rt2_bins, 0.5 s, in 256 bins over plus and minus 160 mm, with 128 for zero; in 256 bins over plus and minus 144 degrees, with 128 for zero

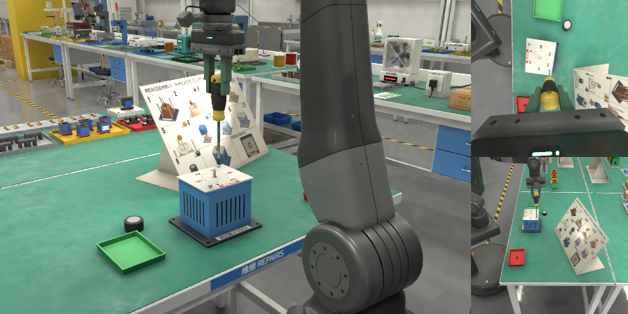R 374 -367 296, 0 0 -100, 93 -38 0, 31. Base. Camera 86 553 469, 25 -91 -32, -96 -26 1

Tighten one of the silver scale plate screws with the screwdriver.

0 128 128 124 128 128 99 205 128 128 128
